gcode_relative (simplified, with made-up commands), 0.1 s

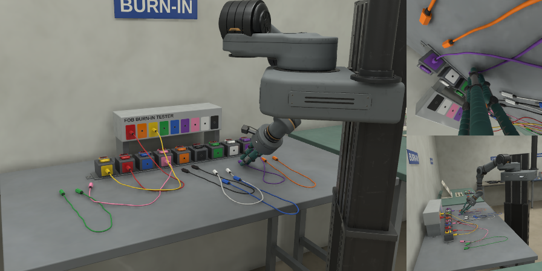R 240 -507 20, 51 -51 -69, -49 49 -72, 17. Base. Camera 113 973 526, 19 -95 -26, -98 -20 0

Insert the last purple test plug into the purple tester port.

G91 G1 X-0.1 Y-0.1 Z-0.7 A0.0 B0.0 C0.0 S0.3
